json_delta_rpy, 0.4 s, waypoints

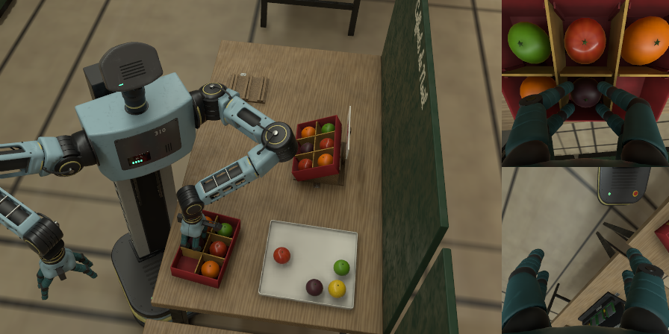R 387 -352 238, 0 0 -100, 0 100 0, 112, tips 19 -66 131, 19 66 131, -19 66 131, -19 -66 131. L 329 33 53, 0 0 -100, 71 -71 0, 32, tips 19 24 131, 19 -24 131, -19 -24 131, -19 24 131. Base. Camera 1198 -250 1581, -54 30 -79, 47 88 1

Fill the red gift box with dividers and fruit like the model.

{"right": {"position": {"x": -0.1, "y": 0.0, "z": 0.0}, "rotation": {"roll": -0.1, "pitch": -0.1, "yaw": 0.0}, "index": {"index_x": 0.0, "index_y": -0.1, "index_z": 0.0}, "middle": {"middle_x": 0.0, "middle_y": -0.1, "middle_z": 0.0}}, "left": {"position": {"x": 20.8, "y": 27.4, "z": 36.7}, "rotation": {"roll": -0.1, "pitch": -0.1, "yaw": 0.0}, "grip": 0.39, "thumb": {"thumb_x": 0.0, "thumb_y": 6.0, "thumb_z": 0.0}, "index": {"index_x": 0.0, "index_y": -6.1, "index_z": 0.0}, "middle": {"middle_x": 0.0, "middle_y": -7.0, "middle_z": 0.0}, "ring": {"ring_x": 0.0, "ring_y": 7.0, "ring_z": 0.0}}, "base": {"forward": 0.1, "left": 0.1, "turn_left": 0.0}}
